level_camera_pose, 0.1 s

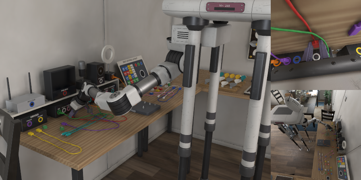R -362 649 1553, -51 82 26, -44 1 -90, 19. Base. Camera 665, 0 30 95, 100 -1 0
R410662638449582526456501410019 B500500500

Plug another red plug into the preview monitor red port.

R410663639449582526456501410000
